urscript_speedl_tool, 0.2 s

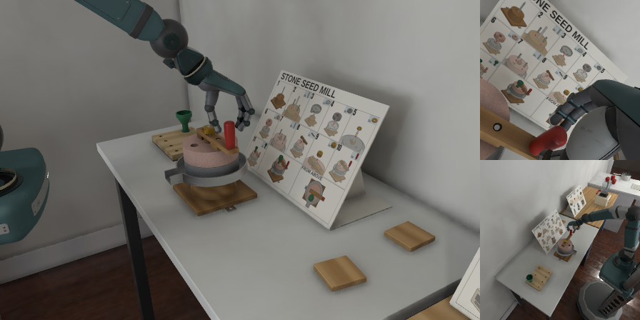R -43 354 953, 1 100 0, 95 -1 32, 35, tips 15 22 124, 24 72 125, 6 72 125. Base. Camera 579, -2 42 91, 100 5 0

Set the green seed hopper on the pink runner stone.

speedl(in_tool([0.000, 0.000, 0.000, 0.00, 0.00, 0.00]), a=5)
rq_move(154)
set_thumb([0.000, 0.000, 0.000])
set_index([0.000, 0.000, 0.000])
set_middle([0.000, 0.000, 0.000])
set_base([0.000, 0.000, 0.00])
